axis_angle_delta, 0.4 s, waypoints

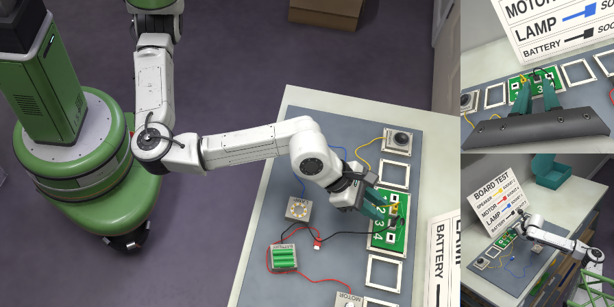R 893 -427 101, 74 -11 -66, -22 -97 -8, 25. Camera 652 -948 1075, -8 54 -84, 99 13 -2

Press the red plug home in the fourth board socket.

position: -2.3 -0.8 3.5; rotation: 0.62 0.03 -0.78 38.7
